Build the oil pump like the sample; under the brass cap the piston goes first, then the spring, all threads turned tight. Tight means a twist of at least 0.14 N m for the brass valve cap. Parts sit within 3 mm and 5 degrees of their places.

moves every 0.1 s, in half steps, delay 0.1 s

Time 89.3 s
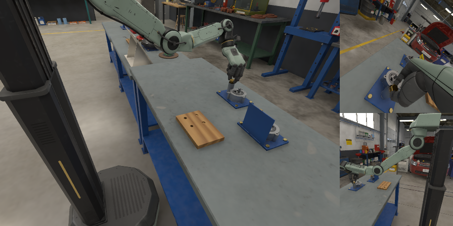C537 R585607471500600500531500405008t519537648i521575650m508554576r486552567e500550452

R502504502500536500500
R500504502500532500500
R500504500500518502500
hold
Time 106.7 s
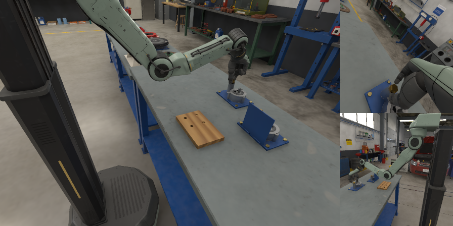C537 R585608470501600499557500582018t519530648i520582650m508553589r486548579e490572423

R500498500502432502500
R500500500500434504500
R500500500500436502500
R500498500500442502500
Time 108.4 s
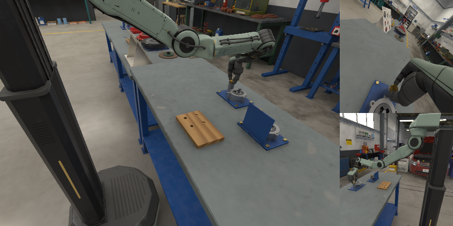C537 R585608470500600500481500598009t519536649i521576651m508553589r486548579e511550424

R500500500500546500500t502512496i502489496m500499496r500500496
R500500498500556500500t502513496
R500500500500564500500t502513497i502488497m500500496r500500497
R500500500500568498500m500500496r500500497
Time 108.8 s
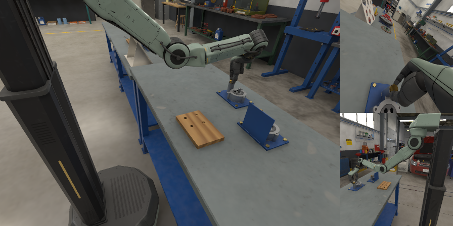C537 R586608470500600500518500598007t519538648i521575650m508552586r486548576e500563422

R500500500500570498500m500500496r500500497
R500500500500570500500i501488496m500500496r500501497
R500500500500570500500m500500496r500501497
R500500500500568500500
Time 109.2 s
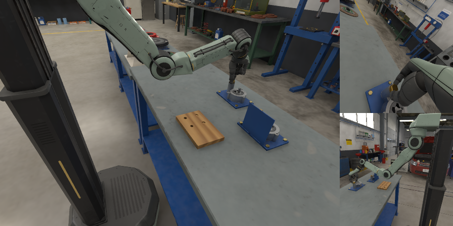C537 R585608470500600500566500575007t519537649i521575650m508553581r486549572e488573423

R500500500500568500500m500500497r500501497
R500500500500568500500
R500500500498568498500m500501498r500501498
R500500502498568500500
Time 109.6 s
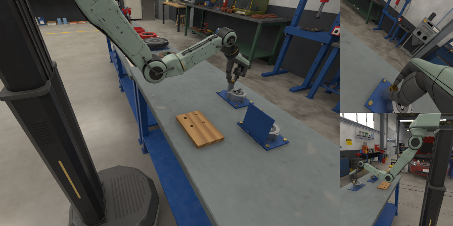C537 R585608470500600501595500531008t519537649i521575650m508553577r486550569e481577427

R500500500500568500500m500501499r500501499
R500500500500568500500
R500500500498572500500
R500500500498574500500
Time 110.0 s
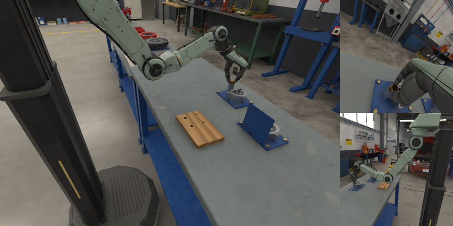C537 R585608470500600501598500479008t519537649i521575650m508554576r486551568e482574435

R500500500498576500500
R502500500498576500500
R502500500500572502500
R500500500500564502500
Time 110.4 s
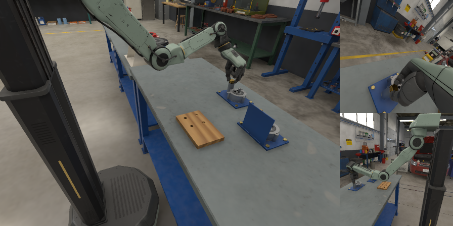C537 R585608470501600500570500429008t518537649i521575650m509554576r486551568e490564445

R500500500498556500500
R502500500500554500500
R500500500500548502500
R500500500500540502500t504513496
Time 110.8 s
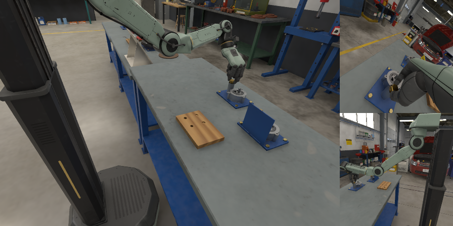C537 R585608470501600500533500406008t518537649i521575650m509554576r486551568e500550452

R502500500500536500500
R500500498500528500500
R500500498502514500500
hold
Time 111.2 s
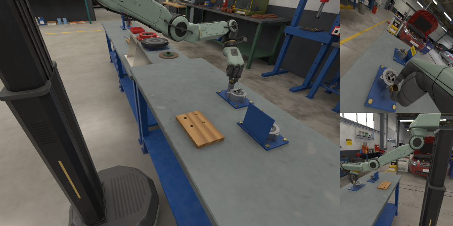C537 R585608470501600500510500401008t519537648i521575650m509554576r486551568e505540455

R502500500500500502500
hold
R500500500500500500500
hold
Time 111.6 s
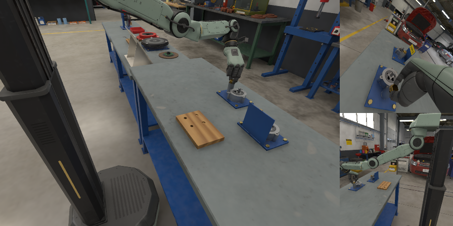C537 R585608470500600500510500400008t519537648i521575650m509554576r486551568e506539455

hold
R502500500500498500500t502508498i501493498
R502500500500494500500t500501500i500499500
R500500500500486500500t500499500i500501500
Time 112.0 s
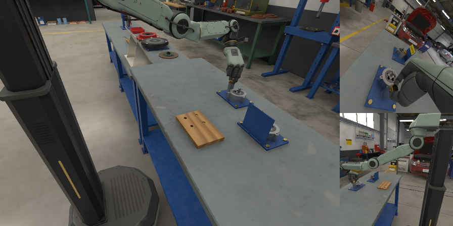C537 R585608470500600500511500401009t519537648i521575650m509554576r486551568e505540455

R500500500500476500500
R500500498500464500500t500499500i500501500
R500500498500456500500t500499500
R498500500500448500500t500496500i500504500
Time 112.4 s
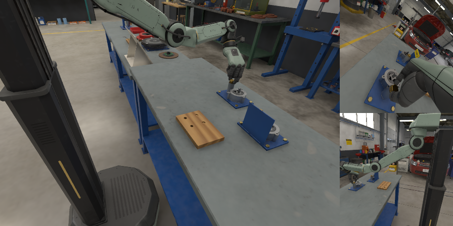C537 R586608470500600500532500405012t519535649i521577650m509554576r486551568e498553451

R498500500500440500500t500496500
R500502500500436498500
R500502498500432498500m500499504r500499503
R500502498500428500500i499501500m500499508r500498507
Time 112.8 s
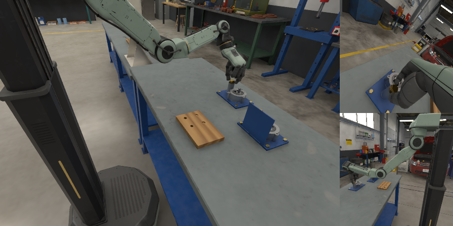C537 R585608470500600500567500426017t519531649i521580650m508554576r486551568e490564445

R500500500500426500500m500498509r500497508
R500500500502426500500m499500507r500498508
R500502500502428500500m499500506
R500502500502430500500m500500503r500500503
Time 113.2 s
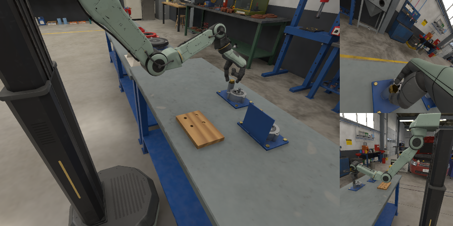C537 R585608470500600500598500480017t519531649i520582650m508552586r486548577e481575433

R500500500502430500500m500500503
R500500500502432500500r500500501
R500500500502432500500
R500502500502432500500
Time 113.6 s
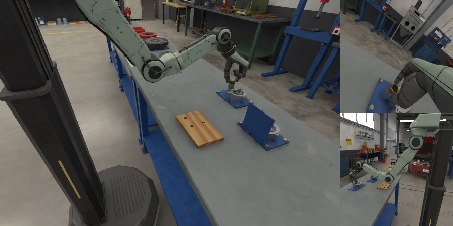C537 R585608470501600499595500533017t519531649i520582650m508552589r486548579e482576426

R500502500502432502500
R502500500500430502500
R502500500500430502500
R500500500502430502500
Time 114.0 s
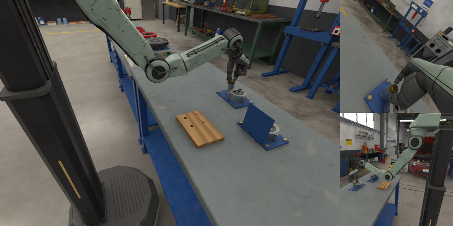C537 R585608470501600499565500576017t519531649i520582650m508552589r486548580e490572422

R500500500502430502500
R500500500500432502500
R500498500500434504500
R500498500500438502500
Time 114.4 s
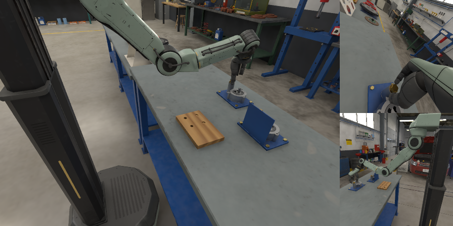C537 R585608470501600499524500597017t519531649i520582650m508552589r486548580e500564422

R500498500502444502500
R498498500500454502500
R500498498500474500500
hold
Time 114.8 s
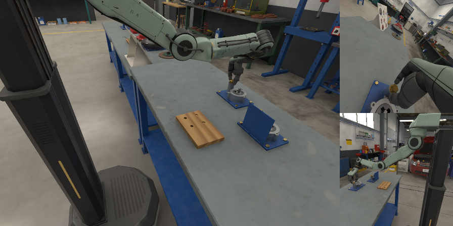C537 R585608470500600500479500598017t519531649i520582650m508552589r486548580e513548424

hold
R500498500
Rt500502500i500498500
R500500500500502500500t500505500i500495500
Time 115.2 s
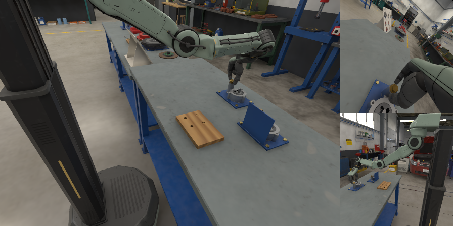C537 R585608470500600500478500597017t519531649i520582650m508552589r486548580e513548424

R500500500500504500500
R500500500500506500500t500505500i501495500
R500500500500508500500t500504500i501495500
R500500500500510500500t500504500i500499500
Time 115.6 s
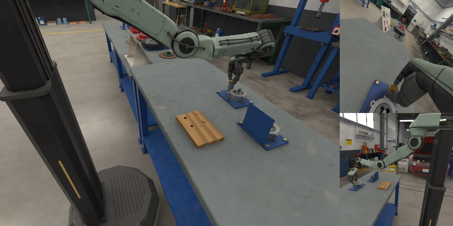C537 R585608470500600500481500598010t519536649i521577650m508552590r486548580e512550424

R500500500500516500500t500503499i500496499m500500499
R500502500500534500500t501507498i501492498m500500497r500501497
R500502500500550500500t502512496i502487496m500500496r500500496
R500500500500564500500m500500496
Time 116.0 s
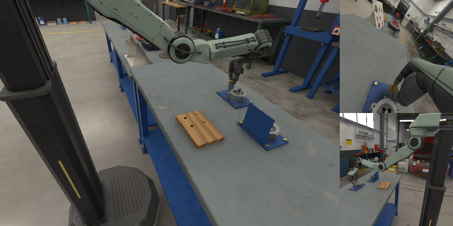C537 R586608470500600500501500600008t519537649i521576650m508552588r486549578e505558422

R500500500500572500500t502512497i502487496m500500496r500500497
R498500500500572500500m500500496r500500497
R498500500500570498500m500500496r500500497
R500500500500570498500m500500496r500501497
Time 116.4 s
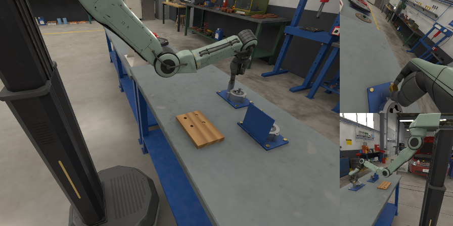C537 R585608470500600500552500585007t518537648i521575650m508552583r486549574e491571422

R500500500500570500500m500500496r500501497
R500500500500568500500
R500500502498566500500m500501497r500501497
R500500502498566500500
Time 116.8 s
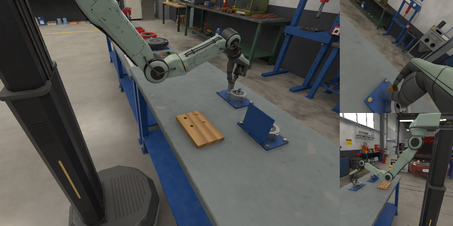C537 R585608470500600501588500547007t519537648i521575650m508552578r486549571e483576425

R500500500500566500500
R500500500500566500500t503513497m500501499r500502498
R500500502498568500500
R500500502498570500500
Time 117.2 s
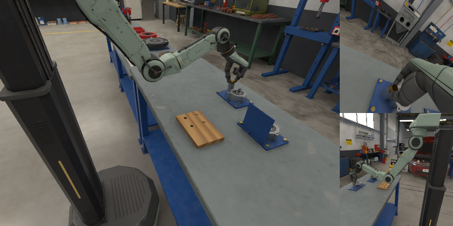C537 R585608470500600501600500498008t519537649i521575650m508554576r486551568e481576432

R500500500498572500500
R500500500498574500500
R502500502500576502500
R502500502500574502500
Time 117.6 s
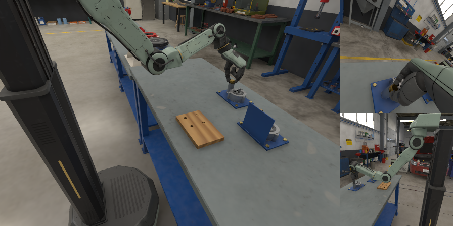C537 R585608470501600500583500445008t519537649i521575650m508554576r486552567e486568441

R502500500498566502500
R500498500498558502500
R500498500500556500500
R502500500500552500500
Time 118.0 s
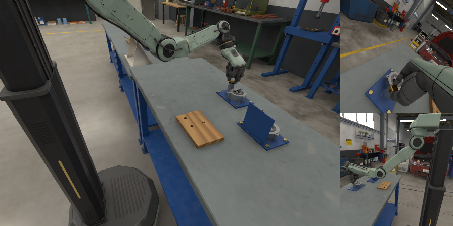C537 R585608470501600500547500412008t519537649i521575650m508554576r486552567e496556449

R502498500500544502500t504513496i501489497
R502498500500538502500
R502500500500534502500
R500498498502522502500
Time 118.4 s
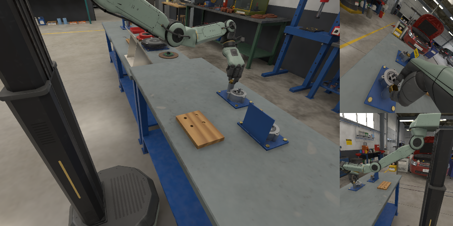C537 R585608470501600499516499401008t518537648i521575650m508554576r486552567e505541455

R500498498
hold
hold
R502498500500498500500t503507498i501493498
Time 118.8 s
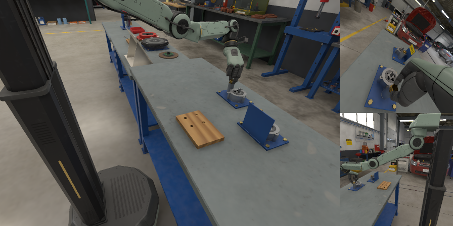C537 R585608470501600500509500400008t519537648i521575650m508554576r486552567e506539455

R502498500500494500500t500501500i500499500
R502500500502484500500t500499500i500501500
R500500500502474500500
R500500500500464500500t500499500i500501500
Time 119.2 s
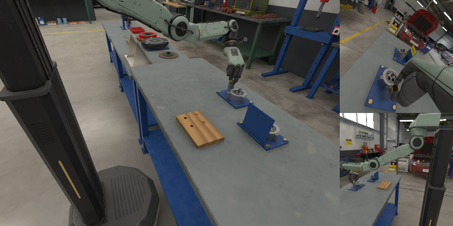C537 R586608470501600500518500402011t519535649i521576650m508554576r486552567e502546453

R498500500500456500500i500501500
R498500500500450500500t500496500i499505500
R498502498500442500500t500495500i499506500m500498504r500498505
R500502498500436500500m500499504r500496508
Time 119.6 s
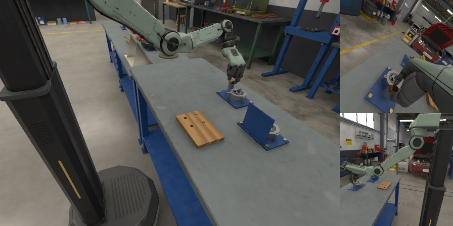C537 R585608471500600500551500414015t519533649i520580650m508554576r486552567e493561447

R500502498500432500500t501498500i500501500m500499509r500497509
R500500500500428500500m500501506r500499507
R498502500500426500500m500500504r500500505
R500502500500428498500m500500503
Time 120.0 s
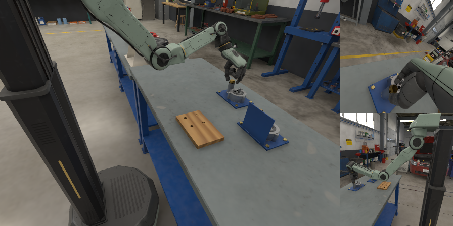C537 R585608470500600500588500453019t519530649i520583650m508553584r486549577e484572437

R500500500502430498500m500500503
R500500500502430500500
R500502500500430500500m500500503
R500502500500432500500
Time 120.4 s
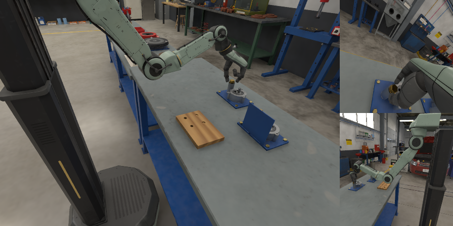C537 R585608470500600500600500499019t519530649i520582650m508553587r486549579e481576431

R500500500502432502500
R500500500502432502500
R502502500502432502500
R502502500502432502500
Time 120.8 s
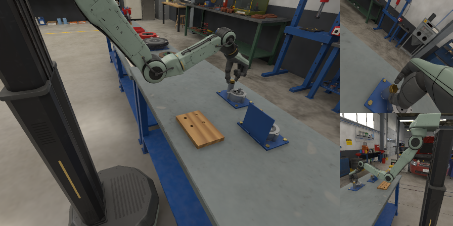C537 R585608470501600499583500555018t520530649i520582650m508552589r486549579e485575424

R500500500502432502500
R500500500502430502500
R500500500502430502500
R500500500500432502500
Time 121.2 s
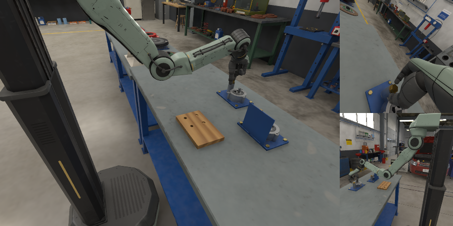C537 R585608470501600500544500590018t520530649i520582650m508552589r486549579e496567422

R500500500500432502500
R500498500500436504500
R500498500500444502500
R498498500500456500500
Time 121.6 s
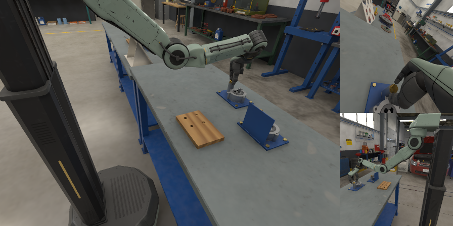C537 R586608470501600500501500600018t520530649i520582650m508552589r486549579e506557423

R498498500500478500500
hold
R500500500500500502500
hold
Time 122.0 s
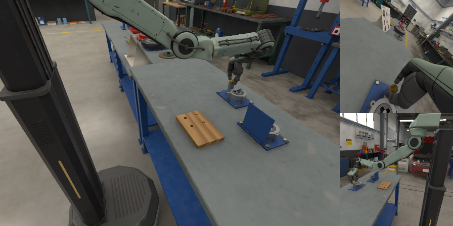C537 R585608470500600500480500598018t520530649i520582650m508552589r486549579e512549424

hold
R500500498500502500500t500503500i500496500
R500500500500504500500t500505500i501494500
R500500500500506500500i501494500
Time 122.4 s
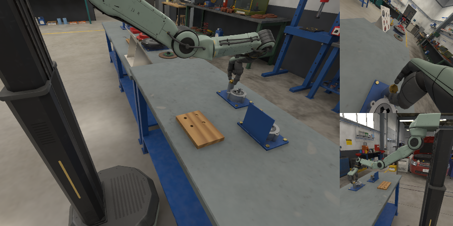C537 R585608470500600500481500598018t520530649i520582650m508552589r486549579e512549424

R500500500500506498500t500504500i501494500
R500500500500510500500t500504500i501494500
R500500500500516500500t500504500i500499499
R500500498500532500500t500503499i500495498
